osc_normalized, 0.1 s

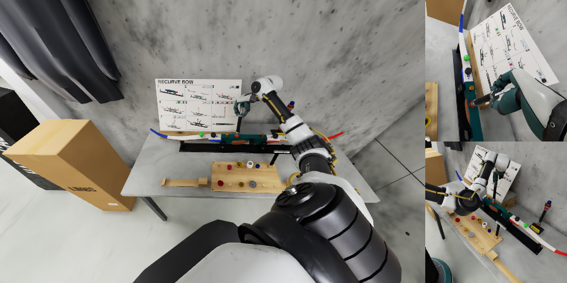R 495 -538 288, 2 0 -100, 97 24 1, 17, tips 14 32 124, 23 63 125, 6 64 125, -10 43 56, -22 42 51. Base. Head -34 47. Camera 58 -52 756, 56 -38 -73, -57 -82 0

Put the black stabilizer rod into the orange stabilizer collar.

[-0.003, 0.005, 0.000, -0.001, 0.001, -0.248, 0.96, 0.006, -0.007, 0.000, 0.005, 0.007, -0.001, 0.000, 0.000, 0.000, 0.000, 0.000, 0.000, 0.000, 0.000, 0.000, 0.000, 0.000, 0.000, 0.000, 0.000]
